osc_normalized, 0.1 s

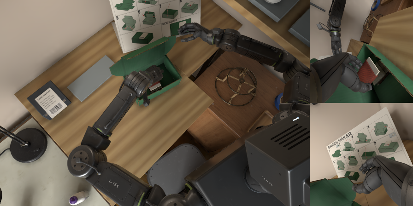R 599 -220 154, 34 87 -35, 91 -40 -12, 40, tips 12 13 105, 17 66 105, 3 66 105, -11 66 102, -23 68 92. L 511 -9 105, 37 -1 -93, 3 100 1, 51, tips 13 -8 105, 18 -71 106, 3 -72 105, -10 -65 102, -23 -67 92. Base. Camera 217 225 943, 22 -21 -95, -55 -84 6

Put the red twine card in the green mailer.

[0.000, 0.000, 0.000, 0.000, 0.000, 0.000, 0.00, 0.000, 0.000, 0.000, 0.000, 0.000, 0.000, 0.000, 0.000, 0.000, 0.000, 0.000, 0.000, 0.000, 0.000, 0.000, 0.020, -0.005, -0.100, 0.000, 0.000, 0.000, 0.09, 0.000, 0.000, 0.000, 0.000, 0.000, 0.000, 0.000, 0.000, 0.000, 0.000, 0.000, 0.000, 0.000, 0.000, 0.000, 0.000, 0.000, 0.000]
